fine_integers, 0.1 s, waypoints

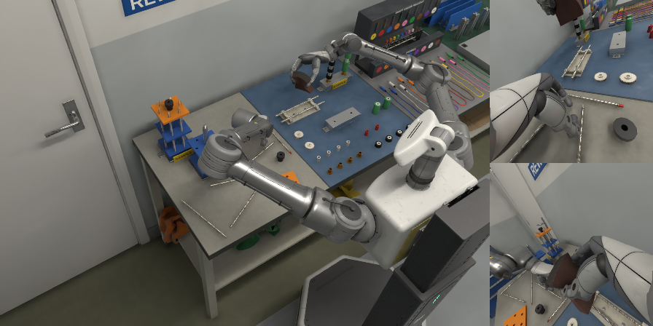R 681 -75 219, -42 73 -55, 87 50 0, 36, tips 13 20 135, 25 73 136, 7 71 136, -11 78 132. L 636 99 33, -18 -17 -97, -67 74 0, 9, tips 17 -33 122, 18 -69 123, 7 -47 80, -11 -43 71. Base. Camera -315 826 1362, 52 -34 -78, -54 -84 1
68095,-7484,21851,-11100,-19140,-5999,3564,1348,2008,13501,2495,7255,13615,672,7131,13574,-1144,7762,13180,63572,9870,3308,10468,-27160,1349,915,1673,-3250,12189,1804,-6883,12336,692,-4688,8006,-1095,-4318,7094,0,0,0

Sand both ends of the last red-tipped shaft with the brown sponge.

68116,-7402,21843,-11101,-19140,-5994,2064,1469,2819,13469,2460,6944,13520,656,6776,13458,-1178,7573,13139,64157,8174,3350,7065,-28259,836,935,1645,-3274,12186,1796,-6840,12329,687,-4705,8034,-1100,-4317,7042,-9,-4,4
